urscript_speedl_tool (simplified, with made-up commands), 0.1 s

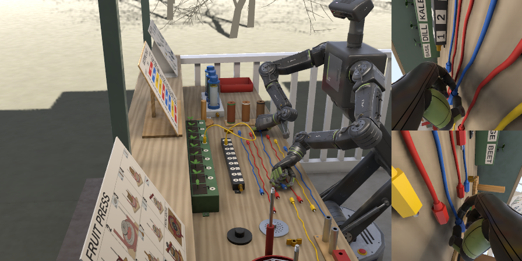R 323 877 2010, -5 67 74, -100 -1 -5, 0, tips 18 39 104, 20 61 106, 6 43 64, -10 41 57, -21 41 51. L 333 875 1426, 4 67 -74, 100 1 6, 0, tips 18 -37 105, 18 -60 108, 7 -43 66, -10 -40 59, -21 -40 53. Base. Camera 886, -1 40 92, 100 2 0

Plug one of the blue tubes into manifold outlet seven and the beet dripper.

right: speedl(in_tool([-0.049, -0.004, -0.056, 0.00, 0.00, 0.00]), a=5)
right: rq_move(255)
right: set_thumb([-0.005, -0.031, 0.018])
right: set_index([-0.007, 0.029, 0.023])
right: set_middle([0.000, 0.000, 0.000])
right: set_ring([0.000, 0.000, 0.000])
right: set_little([0.000, 0.000, 0.000])
left: speedl(in_tool([-0.046, 0.004, -0.057, 0.00, 0.00, 0.00]), a=5)
left: rq_move(255)
left: set_thumb([-0.005, 0.030, 0.022])
left: set_index([0.000, -0.020, 0.023])
left: set_middle([0.000, 0.000, -0.013])
left: set_ring([0.000, 0.000, 0.000])
left: set_little([-0.005, -0.012, -0.011])
set_base([0.000, 0.000, 0.00])
